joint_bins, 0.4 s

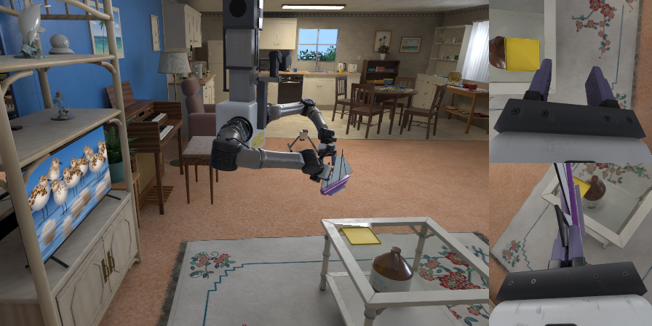R joints 113 77 -121 119 -53 34 -47, 470 -276 1024, 34 74 -58, 91 -42 0, 2. L joints 95 61 -115 124 -84 30 -21, 441 169 928, 18 -67 -72, -96 -27 0, 51. Torso joints 452. Base. Camera 558 -1575 1539, -31 89 -35, 94 33 1

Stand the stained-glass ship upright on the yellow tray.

78 81 150 109 158 125 69 1 126 112 133 122 133 131 126 131 128 128 128 128
